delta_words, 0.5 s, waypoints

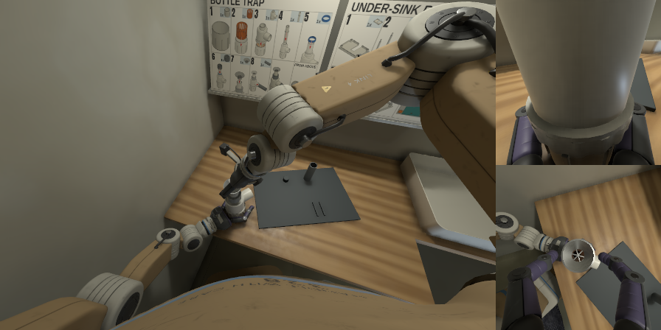R -44 422 274, -36 89 29, 61 -1 80, 64, tips 0 -41 147, 0 40 147. L -9 612 307, 80 6 60, 60 0 -80, 50, tips 0 34 146, 0 -33 146. Base. Camera 638, 0 77 63, 100 0 0

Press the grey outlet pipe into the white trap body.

R right 65 up 29 away 32 tipaway 3 cw 10 tipleft 2 open 1t500500500i500501500 L left 5 up 5 near 4 tipaway 0 close 1t500500500i500500500 B500500500
